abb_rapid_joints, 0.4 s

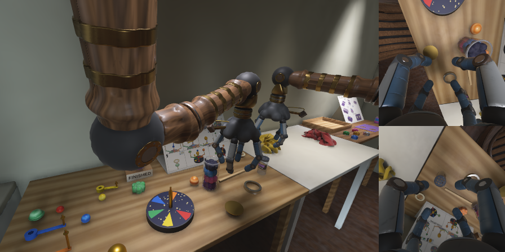R joints -96 -41 76 107 36 -91 -62, 556 -360 201, 8 -2 -100, 0 100 -2, 90, tips 0 -55 179, 55 0 179, 0 55 179, -55 0 178. L joints 19 18 -78 100 17 -103 -76, 437 -108 178, 1 1 -100, 75 67 1, 73, tips 0 46 179, 46 0 179, 0 -46 179, -46 0 179. Torso joints 591. Base. Camera -36 247 516, 89 -32 -33, -33 -94 4
T_ROB_R: MoveAbsJ [-96.3,-41.4,76.0,107.4,36.5,-90.5,-61.9], vmax, fine, tool0;
T_ROB_R: g_MoveTo 89.5;
T_ROB_R: Set_thumb [0.0,-54.5,178.6];
T_ROB_R: Set_index [54.8,-0.1,178.7];
T_ROB_R: Set_middle [0.1,54.6,178.7];
T_ROB_R: Set_ring [-55.1,-0.4,178.5];
T_ROB_L: MoveAbsJ [19.3,18.1,-78.4,100.1,17.5,-103.3,-75.6], vmax, fine, tool0;
T_ROB_L: g_MoveTo 73.0;
T_ROB_L: Set_thumb [0.0,46.2,179.2];
T_ROB_L: Set_index [46.2,0.1,178.7];
T_ROB_L: Set_middle [-0.1,-46.5,179.1];
T_ROB_L: Set_ring [-46.2,0.1,179.1];
Set_torso [591.2];
Set_base [0.0,0.0,0.0];

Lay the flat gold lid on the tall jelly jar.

T_ROB_R: MoveAbsJ [-96.4,-41.4,76.1,107.3,36.5,-90.5,-61.9], vmax, fine, tool0;
T_ROB_R: g_MoveTo 89.7;
T_ROB_R: Set_index [54.9,-0.1,178.7];
T_ROB_R: Set_middle [0.1,54.9,178.7];
T_ROB_R: Set_ring [-55.2,-0.4,178.4];
T_ROB_L: MoveAbsJ [35.0,14.9,-96.6,98.5,15.1,-96.4,-95.1], vmax, fine, tool0;
T_ROB_L: g_MoveTo 73.1;
T_ROB_L: Set_index [46.3,0.1,178.7];
T_ROB_L: Set_middle [0.0,-46.6,179.1];
T_ROB_L: Set_ring [-46.3,0.2,179.0];
Set_base [0.1,0.1,0.0];
